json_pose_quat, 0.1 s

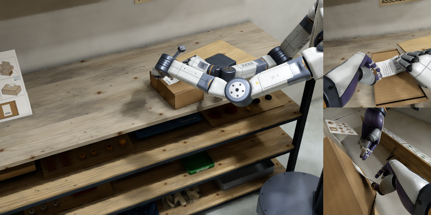R 664 -13 118, 75 -39 -54, 63 16 76, 8, tips 15 30 124, 15 63 125, 7 44 74, -10 40 66, -22 39 59. L 703 71 129, -24 -43 -87, -83 55 -5, 0, tips 15 -37 124, 16 -57 125, 6 -43 74, -10 -40 66, -21 -39 60. Base. Camera 252 1529 1121, 26 -75 -61, -95 -30 -3
{"right": {"position": [0.664, -0.013, 0.118], "rotation": [0.456, 0.629, 0.612, 0.150], "gripper": 0.008, "thumb": [0.015, 0.030, 0.124], "index": [0.015, 0.063, 0.125], "middle": [0.007, 0.044, 0.074], "ring": [-0.010, 0.040, 0.066], "little": [-0.022, 0.039, 0.059]}, "left": {"position": [0.703, 0.071, 0.129], "rotation": [0.215, 0.452, -0.854, 0.140], "gripper": 0.000, "thumb": [0.015, -0.037, 0.124], "index": [0.016, -0.057, 0.125], "middle": [0.006, -0.043, 0.074], "ring": [-0.010, -0.040, 0.066], "little": [-0.021, -0.039, 0.060]}, "base": [0.000, 0.000, 0.000]}

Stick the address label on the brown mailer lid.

{"right": {"position": [0.664, -0.014, 0.117], "thumb": [0.016, 0.031, 0.124], "index": [0.016, 0.062, 0.125], "middle": [0.007, 0.044, 0.075], "little": [-0.021, 0.039, 0.059]}, "left": {"position": [0.715, 0.049, 0.117], "rotation": [0.214, 0.452, -0.854, 0.140], "middle": [0.006, -0.043, 0.073]}}
